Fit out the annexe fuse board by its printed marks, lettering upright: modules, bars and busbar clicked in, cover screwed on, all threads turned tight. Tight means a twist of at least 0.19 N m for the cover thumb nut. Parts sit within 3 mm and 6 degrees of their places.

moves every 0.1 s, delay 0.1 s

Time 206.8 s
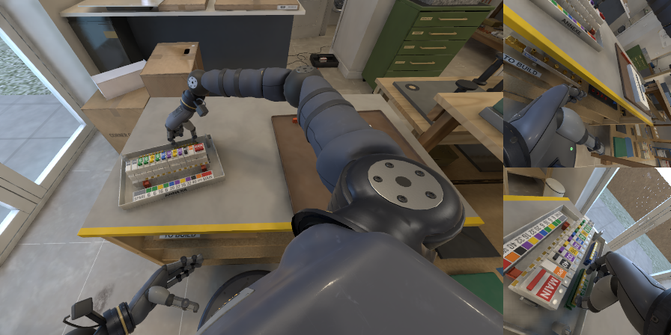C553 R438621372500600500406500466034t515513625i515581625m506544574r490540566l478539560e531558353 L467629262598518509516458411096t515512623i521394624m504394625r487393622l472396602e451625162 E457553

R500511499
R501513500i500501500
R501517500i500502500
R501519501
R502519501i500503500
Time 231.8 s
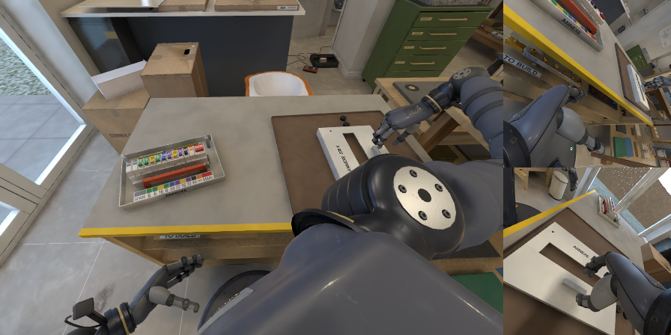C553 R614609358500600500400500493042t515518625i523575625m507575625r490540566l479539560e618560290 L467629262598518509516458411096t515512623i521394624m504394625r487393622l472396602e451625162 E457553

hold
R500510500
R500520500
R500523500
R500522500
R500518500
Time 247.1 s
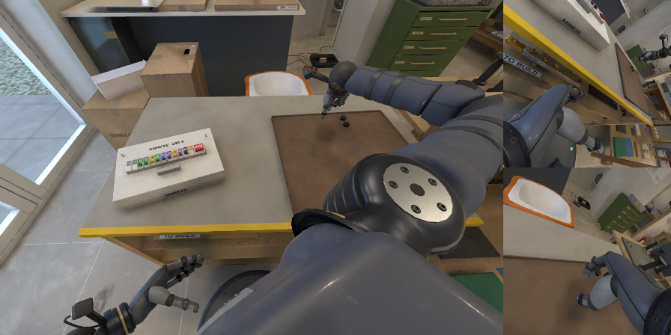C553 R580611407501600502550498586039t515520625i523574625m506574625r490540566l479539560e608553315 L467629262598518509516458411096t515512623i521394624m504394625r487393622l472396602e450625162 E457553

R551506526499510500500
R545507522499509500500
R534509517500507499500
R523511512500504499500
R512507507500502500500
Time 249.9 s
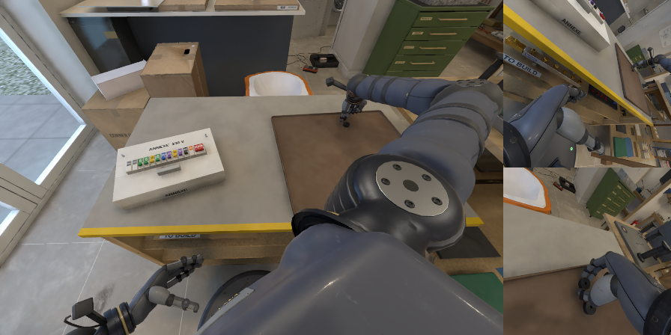C553 R603629419500600500563499578020t515529625i524564625m506565626r490540566l479539560e601551325 L467629262598518509516458411096t515512623i521394624m504394625r487393622l472396602e451625161 E457553

Rt500506498i500499499m500498498l500500499
Rt501513496i499497498m500495497r500500498l500500498
Rt502515496i499496498m500494498r500500497l501500497
Rt502513497r500500497
Rt501512497i499495499m500493498r500500497l501500497
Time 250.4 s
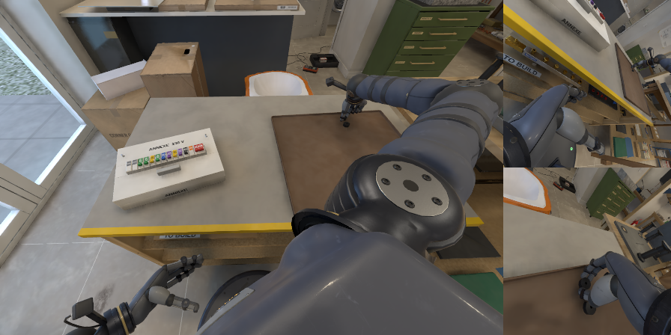C553 R603629419500600500563499578018t515531624i524563625m506565625r490540564l479539558e601551325 L467629262598518509516458411096t515512623i521394624m504394625r487393622l472396602e450625161 E457553

Rr500500497
Rr500500497l500500498
Ri499494498r500500497l500500498
hold
Rt501513496r500501497l500501498
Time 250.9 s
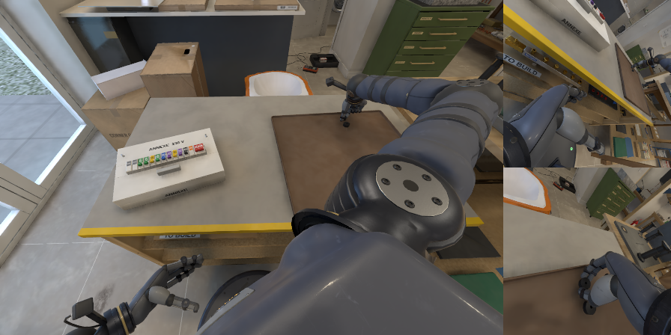C553 R603629419500600500563499578018t515531624i523563625m507564625r491540559l479539554e601551325 L467629262598518509516458411096t515512623i521394624m504394625r487393622l472396602e451625161 E457553

hold
Rr499501498
Rr499501499l500501499
R497493499500498500500
R491482497500494500500
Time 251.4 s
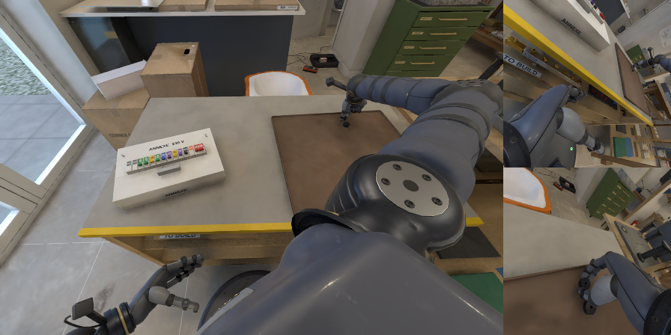C553 R603628419500600500563499578017t515531624i523563625m507564625r490541557l479540552e601551325 L467629262598518509516458411096t515512623i521394624m504394625r487393622l472396602e451625161 E457553

R480476494500486500500r500502499l500501499
R466479490500476500500e513503482
R456484487500468500500e513505481
R450487485499464500500
R446487484499462500500t502516495i499493498m499491497
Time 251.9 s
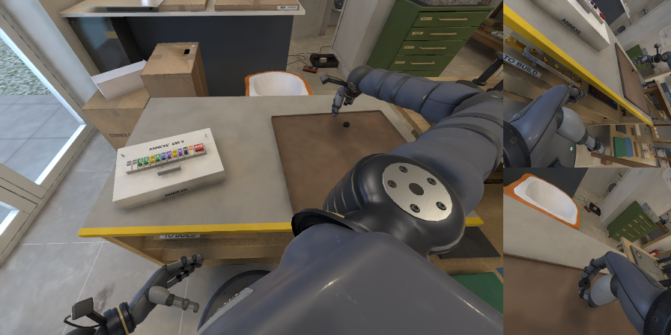C553 R583617413501600500519499598017t515531624i523563625m507564625r490543556l478542551e608552315 L467629262598518509516458411096t515512623i521394624m504394625r487393622l472396602e450625162 E457553

R446488484500461501500t502517495
R446489484500461501500
R446490484499461501500e497502504
R445490484499461501500t501516495i499492498e493503511
R445490485499461501500e489501516
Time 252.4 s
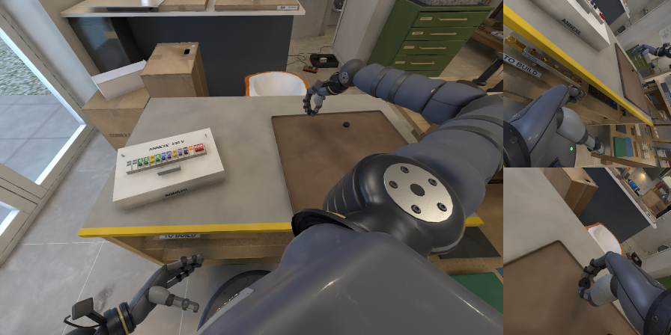C553 R554611405500600501448500585017t515532624i523563625m506564625r490543556l478542551e607553316 L467629262598518509516458411096t515512623i521394624m504394625r487393622l472396602e450625162 E457553

R446491484499461500500
R446492484500461500500
R445493484499461501500
R446493485499462501500
R446493485500462500500
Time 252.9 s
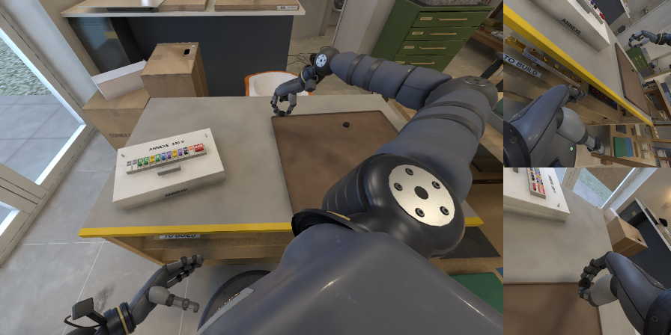C553 R524607396500600500404500528017t515531624i524563625m506564625r490543556l478542551e596550330 L467629262598518509516458411096t515512623i521394624m504394625r487393622l472396602e450625161 E457553

R446494484500461500500
R446495484499461500500
R447496485499462500500
R447496485500462500500e444494528
R447496484500462501500e438492525
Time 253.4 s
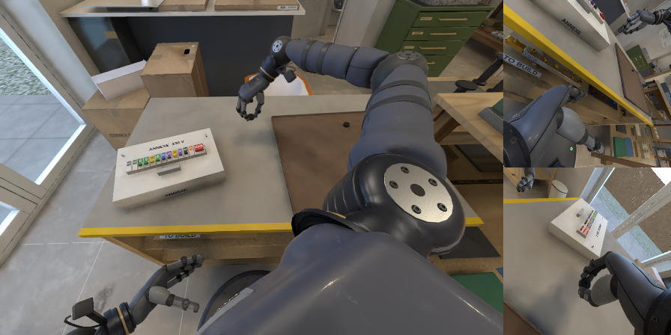C553 R494604388500600499410500456017t515531624i524563625m506564625r490543556l478542551e570547347 L467629262598518509516458411096t515512623i521394624m504394625r487393622l472396602e451625161 E457553

R446496485500462501500
R447498485500462500500
R450499485500464500500
R455499487500468500500
R463502489500473500500
